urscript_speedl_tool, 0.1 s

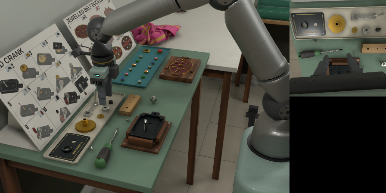R -132 590 976, 0 100 0, 24 0 97, 46. Camera 729, -1 52 86, 100 1 0

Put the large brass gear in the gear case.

speedl(in_tool([0.164, 0.008, 0.152, -0.01, -0.05, -0.12]), a=5)
rq_move(172)
